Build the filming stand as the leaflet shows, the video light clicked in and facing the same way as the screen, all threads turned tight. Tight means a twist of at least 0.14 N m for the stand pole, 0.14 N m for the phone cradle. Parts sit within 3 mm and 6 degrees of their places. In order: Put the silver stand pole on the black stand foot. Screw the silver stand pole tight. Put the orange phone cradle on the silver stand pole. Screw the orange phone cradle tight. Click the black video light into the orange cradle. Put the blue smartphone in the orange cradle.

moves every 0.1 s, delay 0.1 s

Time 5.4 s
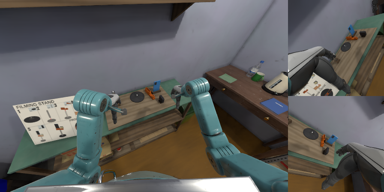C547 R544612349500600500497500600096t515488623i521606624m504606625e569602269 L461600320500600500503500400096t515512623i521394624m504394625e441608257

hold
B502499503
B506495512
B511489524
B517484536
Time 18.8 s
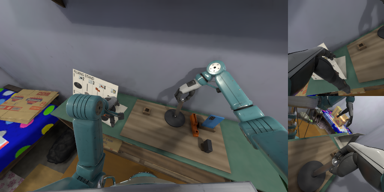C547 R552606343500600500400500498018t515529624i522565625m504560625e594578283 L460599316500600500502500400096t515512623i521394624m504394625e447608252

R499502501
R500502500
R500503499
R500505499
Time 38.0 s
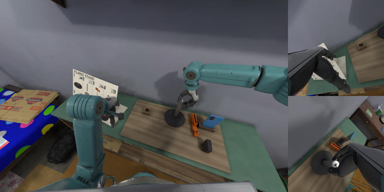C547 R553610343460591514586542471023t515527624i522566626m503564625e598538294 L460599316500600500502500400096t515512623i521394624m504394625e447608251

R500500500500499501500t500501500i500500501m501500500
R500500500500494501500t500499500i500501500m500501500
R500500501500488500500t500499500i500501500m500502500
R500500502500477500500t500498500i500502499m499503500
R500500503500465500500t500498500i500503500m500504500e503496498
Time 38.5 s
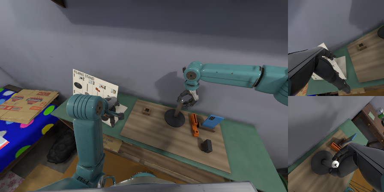C547 R553610343459591508589542483027t516525625i522568626m504566625e599537294 L460599316500600500502500400096t515512623i521394624m504394625e447608251

R499500504500455501500t500496500i500506499m500506500
R499500504500448501500t500497500i500504499
R498500503501444500500t500499500i500502499e507498495
R498500503501443500500
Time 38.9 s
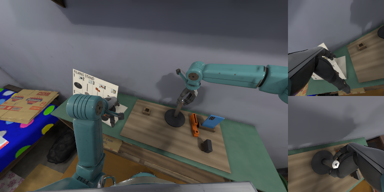C547 R553610343462590480580543542036t515521625i522573625m504572625e601536292 L460599316500600500502500400096t515512623i521394624m504394625e447608252

R497500503500443500500
R497500502500444500500i499499500e502498498
R496500501500444500500
R496499500500443500500
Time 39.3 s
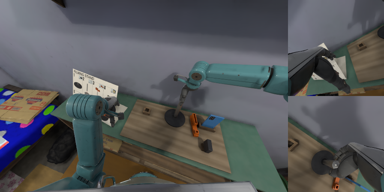C547 R552610343489591459523543588035t516522625i521572625m504572625e602536291 L460599316500600500502500400096t515512623i521394624m504394625e447608251

R496501499500443500500
R497500499501443500500
R497500498500443500500e497502502
R497500497500443500500
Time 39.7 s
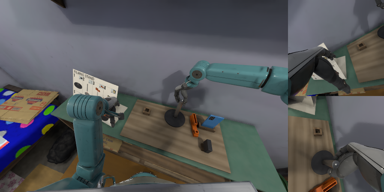C547 R552610343523591465450542576035t516522625i521572625m504572625e601538292 L460599316500600500502500400096t515512623i521394624m504394625e447608251

R497500497500444500500
R499500496500444500500
R500500496500443500500e493502505
R500500496500443500500e493501505
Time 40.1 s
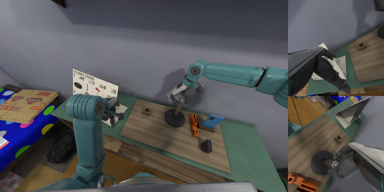C547 R552610343542591493411542515035t516522625i521572625m504572625e599540294 L459599316500600500502500400096t515512623i521394624m504394625e447608251

R500500496500443500500e493501505
R502500497500443500500e494502504
R503500497500443499500
R503500497500443499500
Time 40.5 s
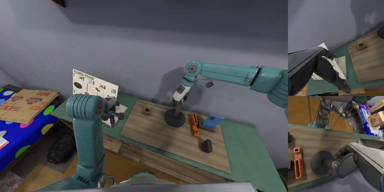C547 R552610343533591526429542444035t516522625i521572625m504572625e597540296 L460599316500600500502500400096t515512623i521394624m504394625e447608252

R503500498500443500500e497498502
R504500499500444500500
R504500500500446500500
R504500500500448500500e500497500
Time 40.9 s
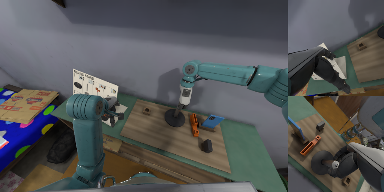C547 R552610342503591542493542410035t516522625i521572625m504572625e596540296 L460599316500600500502500400096t515512623i521394624m504394625e447608252

R503500501500456500500e502495499
R502500501500467500500
R501501501500480499500
R501500501500491500500
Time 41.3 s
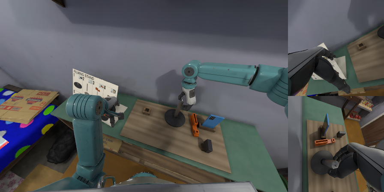C547 R553609342479591537544542421035t516522625i521572625m504572625e597538296 L460598316500600500502500400096t515512623i521394624m504394625e448608252

R500500500
hold
hold
Rt500505500i500496500m500495500
hold
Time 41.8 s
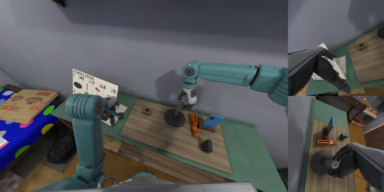C547 R553609342478591536547542423035t516522625i521572625m504572625e597538296 L460598316500600500502500400096t515512623i521394624m504394625e447608252

Rt500505500m500495500
Rt499500500i500496500m500495500
Ri500501500m500495500
Rm500495500
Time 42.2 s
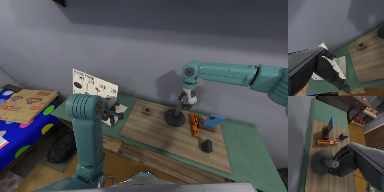C547 R553609342478591536547542423027t515525625i521568625m504566625e597539296 L460598316500600500502500400096t515512623i521394624m504394625e448608252

Rm500497500
Rt500506499i500497500m500499499
Rt501511498i500493499m501498498
Rt501514497i500491499m501496498
R500500500501505500500t501510497i500494498
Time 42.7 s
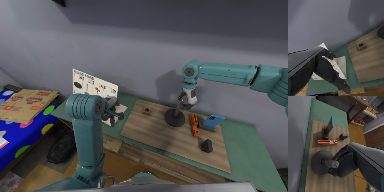C547 R553609342478591536547542422024t515526624i521567625m504565625e597538296 L460598316500600500502500400096t515512623i521394624m504394625e447608252

R499500499501515500500t500509498i500495499
R498500499500528500500t501509498
R497500500500539500500
R497500500500547500500e498500501
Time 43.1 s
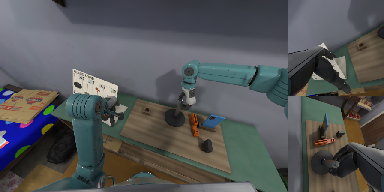C547 R552609342489591541523542412024t515526624i521567625m504565625e596540296 L460598316500600500502500400096t515512623i521394624m504394625e447608252

R496500500501553500500
R496500501501556500500t502511497i499494498
R497500502500557500500t502512497i499493498m500494498e503501498
R498500503500557500500t502511497i500494498
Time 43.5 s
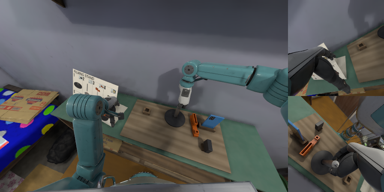C547 R552610342521591537455542421024t515526624i521566625m504565625e596540296 L460599316500600500502500400096t515512623i521394624m504394625e447608252

R498500503501557500500t502512497
R499500503501557500500t502513497i500493498e507496495
R500500503500556500500
R500500503500556500500
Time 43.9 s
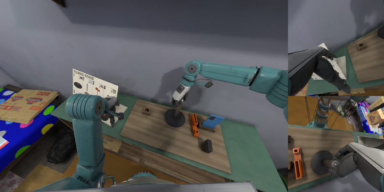C547 R552610343541591509412542480023t515527624i521566625m504565626e598540295 L460599316500600500502500400096t515512623i521394624m504394625e447608251

R501500503500557500500
R502500503500557500500e508494495
R502500502500557499500
R503500502500557499500
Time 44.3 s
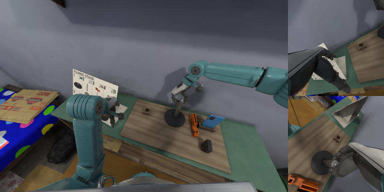C547 R552610343534591475425542552023t515527624i521566625m504565625e601538293 L459599316500600500502500400096t515512623i521394624m504394625e447608252

R503500501500557499500
R503500500500557500500e502492498
R503500500500557500500
R503500499499557500500
